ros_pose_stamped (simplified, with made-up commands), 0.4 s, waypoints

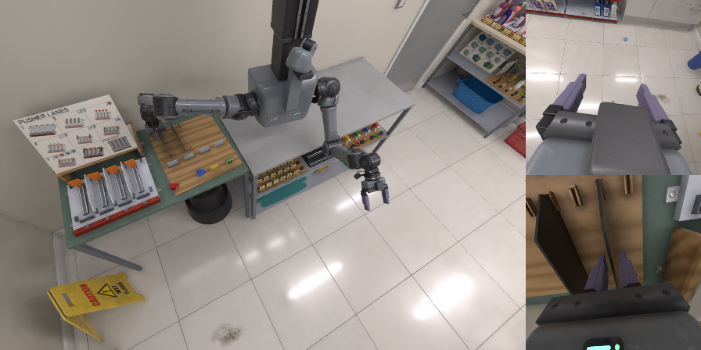R -161 -692 934, 0 0 -100, 20 -98 0, 24. L 674 220 1087, 78 0 -62, 0 -100 0, 94. Base. Camera 879 -460 2075, -46 20 -87, 34 94 4
right_pose: {position: {x: -0.1608, y: -0.6916, z: 0.9343}, orientation: {x: -0.995, y: -0.098, z: 0.001, w: 0.002}}
right_gripper: {position: 0.0239}
left_pose: {position: {x: 0.6745, y: 0.2196, z: 1.0870}, orientation: {x: 0.901, y: -0.001, z: 0.435, w: 0.000}}
left_gripper: {position: 0.0940}
base: {forward: 0.0000, left: 0.0000, turn_left: 0.000}

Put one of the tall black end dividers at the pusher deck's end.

right_pose: {position: {x: -0.1607, y: -0.6915, z: 0.9346}, orientation: {x: -0.995, y: -0.098, z: 0.001, w: 0.001}}
right_gripper: {position: 0.0000}
left_pose: {position: {x: 0.6745, y: 0.2196, z: 1.0870}, orientation: {x: 0.903, y: -0.001, z: 0.429, w: 0.002}}
base: {forward: 0.0001, left: -0.0008, turn_left: 0.000}
